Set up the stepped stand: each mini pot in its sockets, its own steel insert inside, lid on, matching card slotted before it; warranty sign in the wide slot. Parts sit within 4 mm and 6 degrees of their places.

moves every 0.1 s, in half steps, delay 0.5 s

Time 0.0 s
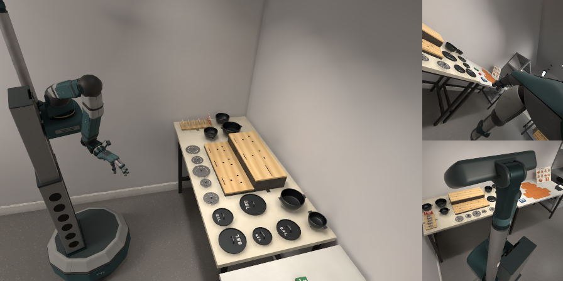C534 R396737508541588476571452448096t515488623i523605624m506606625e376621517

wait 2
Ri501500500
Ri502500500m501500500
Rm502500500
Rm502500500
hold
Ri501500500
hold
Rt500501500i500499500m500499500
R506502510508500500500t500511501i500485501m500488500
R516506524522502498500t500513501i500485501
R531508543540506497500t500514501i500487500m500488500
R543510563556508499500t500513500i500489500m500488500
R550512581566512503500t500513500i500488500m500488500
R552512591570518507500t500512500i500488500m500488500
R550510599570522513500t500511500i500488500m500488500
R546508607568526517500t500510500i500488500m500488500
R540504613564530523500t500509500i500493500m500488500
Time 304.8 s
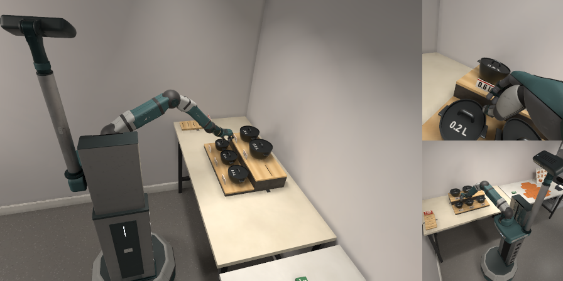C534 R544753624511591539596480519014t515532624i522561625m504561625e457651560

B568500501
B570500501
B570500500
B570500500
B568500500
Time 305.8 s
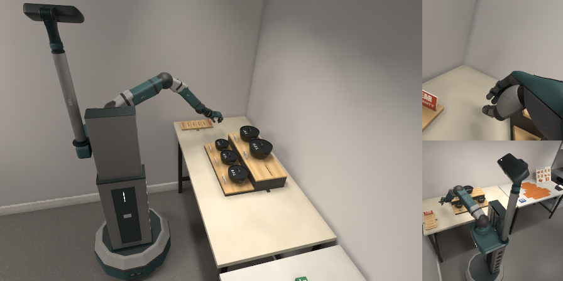C534 R526753685511591539596480520014t515532624i522561625m504561625e440651621

B531500500
B522500500
B513500500
hold
hold
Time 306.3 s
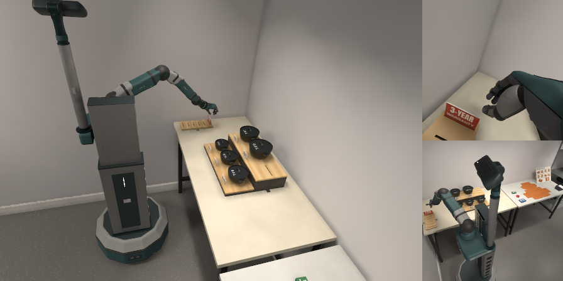C534 R518753715511591539596480520014t515532624i522561625m504561625e432651651

hold
hold
hold
R500522500
R500544500
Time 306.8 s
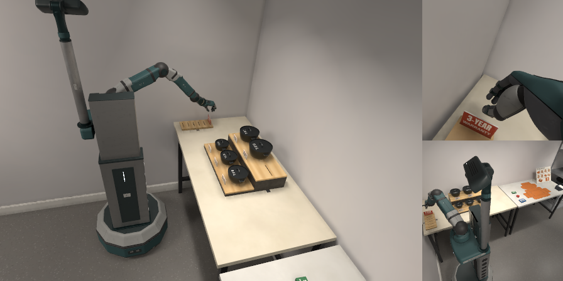C534 R515753726511591539596480520014t515532624i522561625m504561625e429651661

R498560502
R498564502
R498560502
R498554500
R498542500
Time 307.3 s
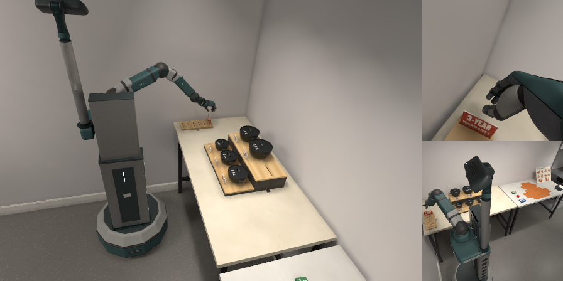C534 R515755725511591539596480520014t515532624i522561625m504561625e430653661

R500528500
R500514498
R500504498
hold
R500500500t500505500i500495500m500495500
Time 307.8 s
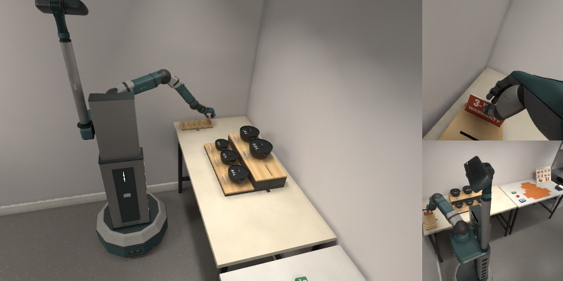C534 R515770726510591539596481520014t515532624i522561625m504561625e433664663

hold
Rt500505500i500495500m500495500
Rt500505500i499494500m500495500
Rt500504500i500495500m500495500
Rt499505500i500495500m500495500
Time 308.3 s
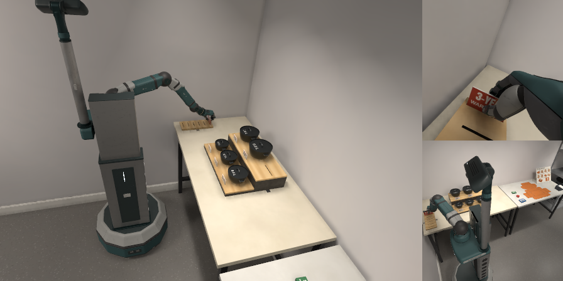C534 R515774725511591539596480520014t515533624i522561625m504561625e433668664

Rt500504498i500498498m500499499
Rt501508496i499496497m501499498
R500500500t501511495i499494496m501498497
R500488500
R500476500t501509497m500497499
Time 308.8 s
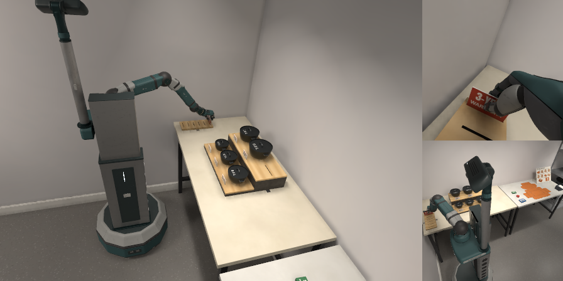C534 R515774725511591539596480520001t516538625i521554626m504554626e433668664

R500468500i499494498
R500460500
R500436500
R498414500
R500398500
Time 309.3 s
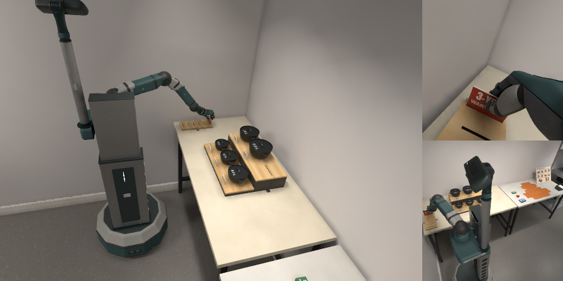C534 R515773725511591539596480520000t515540624i521554625m505554625e433667664

R500396502
R500412502
R498436500500500502500
R500464500
hold
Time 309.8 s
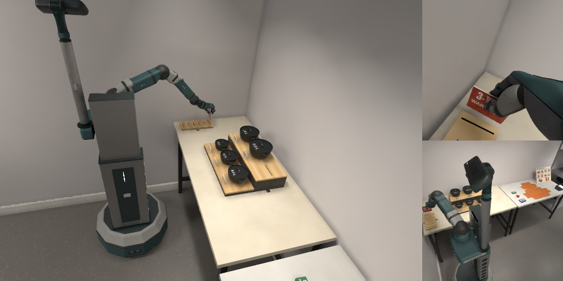C534 R515756725511591539596480520000t515540624i520554625m504554625e430655662

hold
hold
hold
B495500502
B485500504
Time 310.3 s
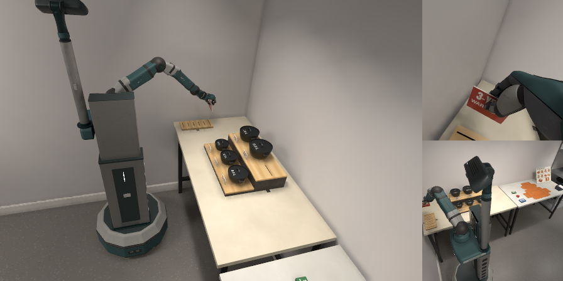C534 R515739725511591539596481519000t515540624i520554625m504554625e425642658

R500498498 B474500508
B464500511
B455499514
B448499516
B441499518
B436499519
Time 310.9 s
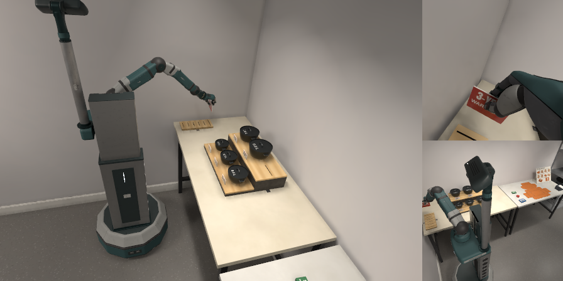C534 R515739724510592539596481520000t515540624i520554625m504554625e426642656

B433499520
B432499520
R498500502 B432499521
B434499521
B438499519
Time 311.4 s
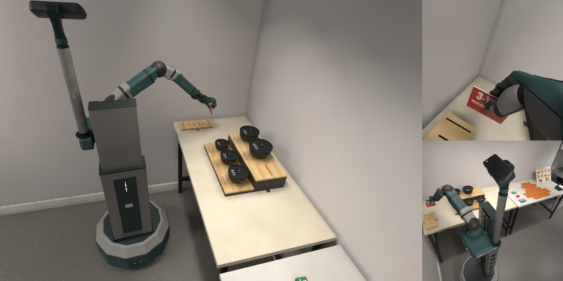C534 R516739708508591540595481525000t515540624i520554625m504554625e430642636

R502500500 B444499517
B451499515
B459499512
B468499509
B479500505
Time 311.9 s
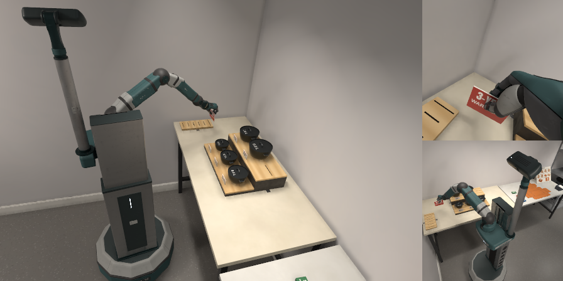C534 R518739684505591540593481532000t515540624i520554625m504554625e438642606

B490500502
B494500499
B489500497
B478500493
R502498494 B467500490
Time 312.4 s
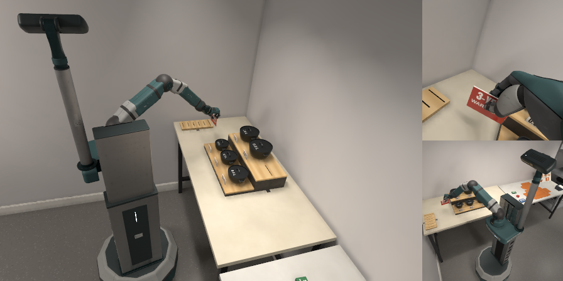C534 R521739669503591541591481537000t515540624i520554625m504554625e445642586

B458500486
B450500484
B443501481
B437501479
R502498496 B433501479
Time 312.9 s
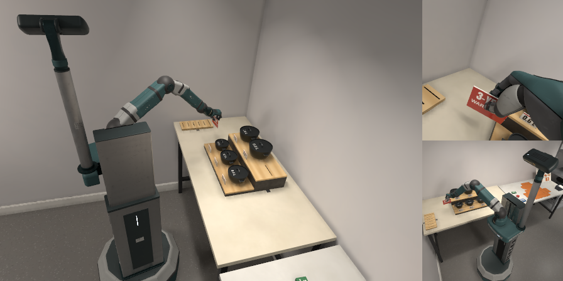C534 R525739662503591540591481537000t515540624i520554625m504554625e449642579

B431501480
B432501479
B434501479
Ri500494498m500496498 B437501480
B442501482
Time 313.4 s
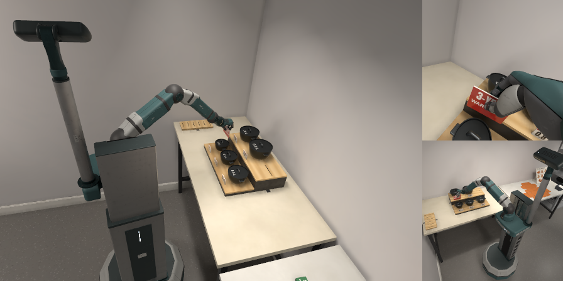C534 R545739629506591540593481531000t515540624i520554625m504554625e464642551

B449501484
B457501487
B467501490
B477500494
B488500498
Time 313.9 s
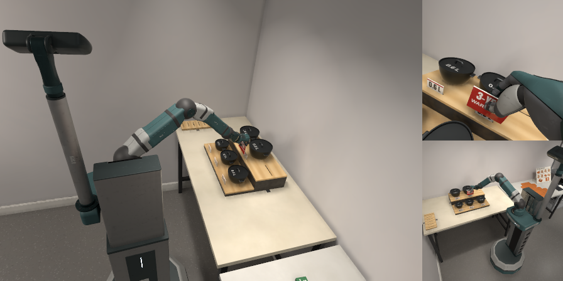C534 R568739585509591540595481524000t515540624i521554625m504554625e481642514

hold
hold
hold
R500500498
hold
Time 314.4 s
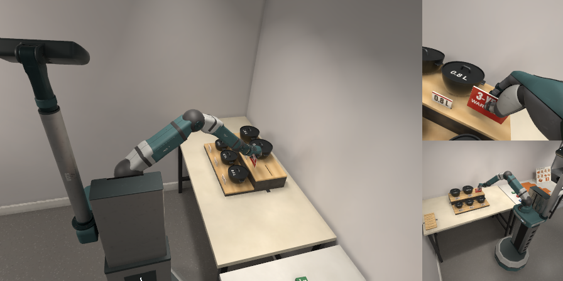C534 R580739557510591539596481519000t515540624i521554625m504554625e490642491

hold
hold
hold
hold
R516504500498500498500
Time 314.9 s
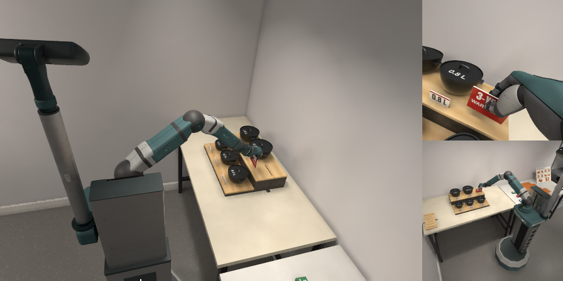C534 R580739557511591539596481519000t516540624i521554625m504554625e490642490

R536510499498500496500
R558516501496498492500
R572518501494498490500
R578520499494498490500
R576520499494498490500
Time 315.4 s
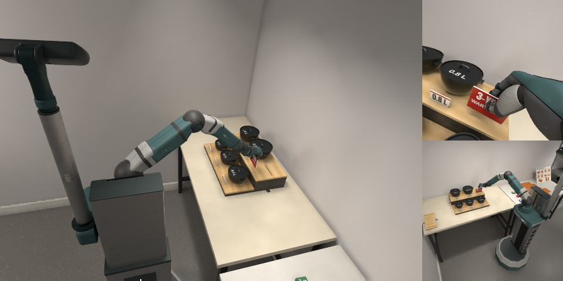C534 R580739557511591539596481519000t516540624i521554625m504554625e490642490

R564518497494498492500
R548512497496500494500
R526506498500500494500
hold
hold
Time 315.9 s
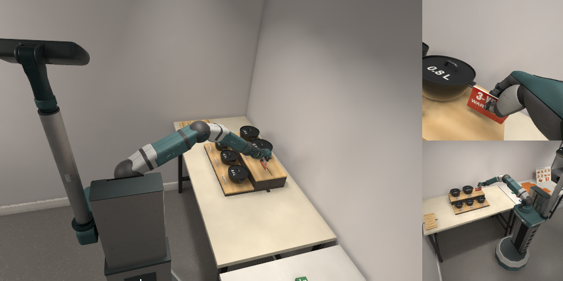C534 R597744557516592535594475522000t516540624i521554625m504553625e497655491

R500498500500500500500
hold
hold
R500512502498498498500
R500522504496496496500
